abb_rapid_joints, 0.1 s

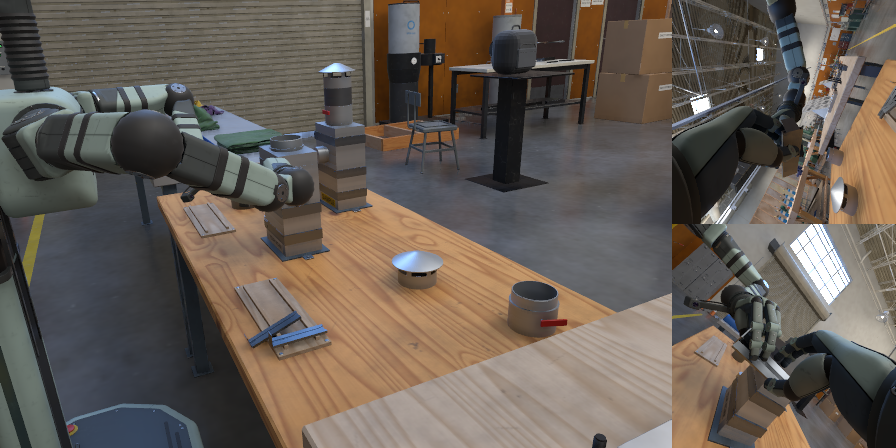R joints 109 65 43 99 -23 -51 -89, 464 -169 220, 3 72 -70, 16 68 71, 26, tips 12 20 104, 20 58 106, 5 59 105, -8 36 47. L joints 94 19 54 117 -37 27 -126, 431 -155 216, 54 -61 -57, 5 71 -71, 0, tips 13 -33 105, 20 -45 106, 5 -46 105, -8 -34 51. Torso joints 678. Base. Camera 167 -1201 521, 38 86 -34, 91 -42 -4
T_ROB_R: MoveAbsJ [108.7,64.8,42.9,99.4,-23.1,-50.9,-88.6], vmax, fine, tool0;
T_ROB_R: g_MoveTo 25.7;
T_ROB_R: Set_thumb [11.9,20.2,104.4];
T_ROB_R: Set_index [20.0,58.0,105.6];
T_ROB_R: Set_middle [5.4,59.0,105.0];
T_ROB_R: Set_ring [-8.4,35.7,47.0];
T_ROB_L: MoveAbsJ [94.1,18.6,54.3,116.7,-36.8,27.1,-126.4], vmax, fine, tool0;
T_ROB_L: g_MoveTo 0.4;
T_ROB_L: Set_thumb [12.7,-32.7,104.5];
T_ROB_L: Set_index [19.9,-45.4,105.7];
T_ROB_L: Set_middle [5.4,-46.1,105.2];
T_ROB_L: Set_ring [-8.2,-33.8,50.8];
Set_torso [678.2];
Set_base [0.0,0.0,0.0];

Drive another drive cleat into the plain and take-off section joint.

T_ROB_R: MoveAbsJ [111.5,68.2,43.8,99.2,-17.6,-54.2,-91.1], vmax, fine, tool0;
T_ROB_R: g_MoveTo 32.5;
T_ROB_R: Set_thumb [11.9,16.7,104.4];
T_ROB_R: Set_index [20.0,61.5,105.6];
T_ROB_R: Set_middle [5.4,62.1,105.0];
T_ROB_R: Set_ring [-8.4,35.3,48.9];
T_ROB_L: MoveAbsJ [94.4,19.9,52.7,118.6,-35.8,28.9,-127.3], vmax, fine, tool0;
T_ROB_L: g_MoveTo 0.0;
T_ROB_L: Set_thumb [13.7,-43.9,100.5];
T_ROB_L: Set_index [18.6,-39.4,103.2];
T_ROB_L: Set_middle [4.7,-41.6,102.8];
T_ROB_L: Set_ring [-8.2,-33.8,49.0];
Set_base [0.0,-0.1,0.0];
